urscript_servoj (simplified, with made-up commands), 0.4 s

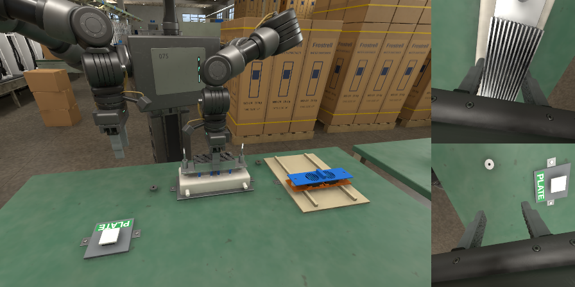R joints 128 41 -120 140 -67 16 112, 375 -273 187, 0 0 -100, 95 -30 0, 56. L joints 107 -4 -112 103 -64 12 89, 437 -14 97, 0 0 -100, -95 31 0, 54. Torso joints 691. Base. Camera 919 -281 472, -76 43 -48, 48 88 2
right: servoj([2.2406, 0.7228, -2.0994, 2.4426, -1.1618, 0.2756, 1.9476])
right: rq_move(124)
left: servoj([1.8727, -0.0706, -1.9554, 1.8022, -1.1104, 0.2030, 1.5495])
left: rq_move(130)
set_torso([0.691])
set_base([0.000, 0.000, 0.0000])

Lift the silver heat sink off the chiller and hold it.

right: servoj([2.2407, 0.7231, -2.0993, 2.4441, -1.1616, 0.2749, 1.9487])
left: servoj([1.9835, -0.0397, -1.8681, 1.8228, -1.1649, 0.3217, 1.5539])
left: rq_move(154)
set_base([0.000, 0.000, 0.0004])
